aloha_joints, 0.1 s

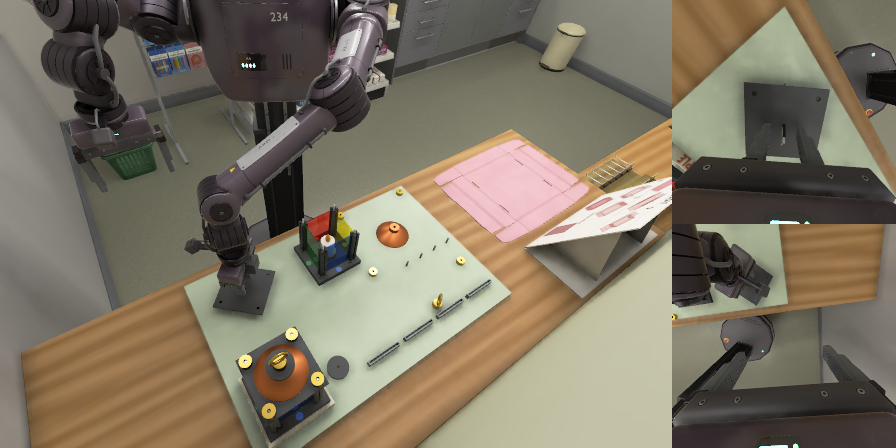R joints 149 51 -134 123 -77 30 127, 403 -251 342, 0 0 -100, 41 -91 0, 110. L joints 86 -14 -122 56 -61 13 60, 491 -90 58, -1 0 -100, -97 25 1, 36. Torso joints 821. Base. Camera 923 44 818, -61 11 -78, 11 99 6
[1.497, -0.245, -2.127, 0.977, -1.073, 0.231, 1.046, 0.32, 2.593, 0.893, -2.346, 2.144, -1.335, 0.526, 2.225, 1.00, 0.821, 0.000, 0.000, 0.000]

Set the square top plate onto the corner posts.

[1.457, -0.245, -2.110, 0.943, -1.080, 0.197, 1.013, 0.32, 2.592, 0.892, -2.345, 2.144, -1.335, 0.527, 2.227, 1.00, 0.821, 0.000, 0.000, 0.000]
